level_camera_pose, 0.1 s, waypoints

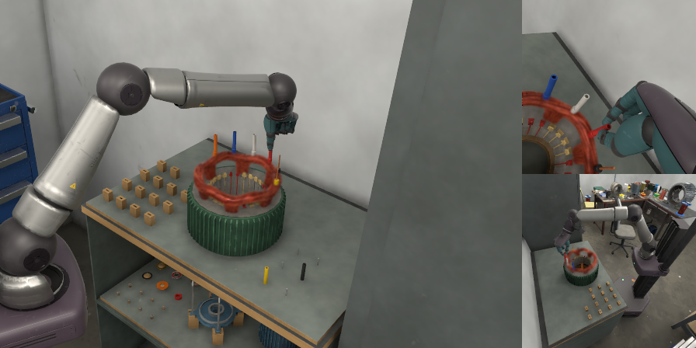R 79 710 1269, -3 100 4, 20 -3 98, 0, tips 15 36 124, 16 56 125, 7 45 63, -10 43 56, -22 42 51. Base. Camera 951, 4 54 84, 100 -7 0
R520678567497600504520497598000t500500500i500500500m500500500r500500500l500500500 B500500500

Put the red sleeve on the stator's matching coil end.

R520678567497600503520497598001t500497500i500502500 B500501500
